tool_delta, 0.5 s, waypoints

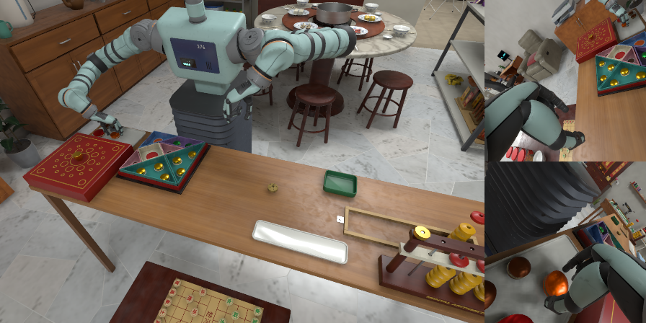R -561 703 904, 0 100 0, 100 0 -5, 29, tips 12 11 104, 13 69 106, 5 36 62. L -16 424 608, 0 100 0, 95 0 32, 23, tips 13 -14 104, 12 -65 105, 5 -36 62. Base. Camera 727, -1 70 72, 100 1 0

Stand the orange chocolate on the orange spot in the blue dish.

R499501504500500500490t501505500i500493500m500500499 L500500500500500500499t500500500i500500500m500500500 B500500500
